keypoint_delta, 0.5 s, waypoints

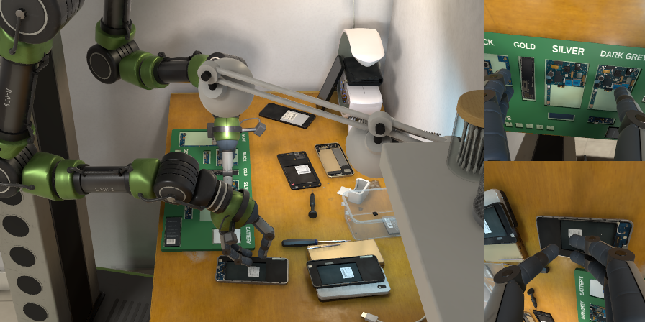R 28 1001 1078, 34 94 0, -94 34 -1, 12, tips 0 -15 146, 12 14 146, -12 14 147. L -28 1003 1347, 1 100 2, 2 2 -100, 126, tips 0 74 146, 12 -73 147, -12 -73 147. Base. Camera 1054, 0 58 81, 100 0 0

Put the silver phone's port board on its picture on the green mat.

R505499491499501515489503513t500500500i500500500m500500500 L496500482504499520512501480t500487500i500513500m500513500 B500500500
